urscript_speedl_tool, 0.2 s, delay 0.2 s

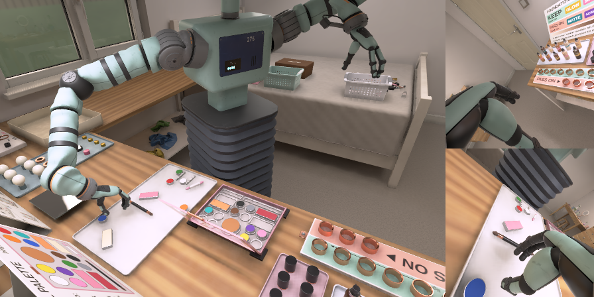R -368 594 603, 0 100 0, 84 0 54, 39, tips 13 14 105, 20 65 105, 5 65 105. L 387 232 762, 0 100 0, -52 0 85, 81, tips 13 10 103, 18 -89 104, 3 -90 105. Base. Camera 642, -2 53 84, 100 4 0

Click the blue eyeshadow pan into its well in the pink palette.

speedl(in_tool([0.039, -0.059, -0.005, 0.00, 0.02, -0.04]), a=5) # right
rq_move(131) # right
set_thumb([0.000, 0.000, 0.000]) # right
set_index([0.000, 0.000, 0.000]) # right
set_middle([0.000, 0.000, 0.000]) # right
speedl(in_tool([0.000, 0.000, 0.000, 0.00, 0.00, 0.00]), a=5) # left
rq_move(0) # left
set_thumb([0.000, 0.000, 0.000]) # left
set_index([0.000, 0.000, 0.000]) # left
set_middle([0.000, 0.000, 0.000]) # left
set_base([0.000, 0.000, 0.00])
